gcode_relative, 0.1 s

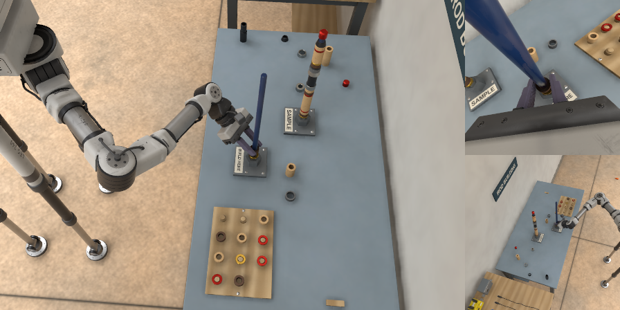R 817 -72 91, 64 -38 -67, -51 -86 0, 28. Base. Camera 766 -769 1267, -1 49 -87, 100 3 0

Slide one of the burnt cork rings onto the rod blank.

G91 G1 X0.2 Y0.0 Z-3.4 A-0.1 B0.1 C-0.1 S44.1
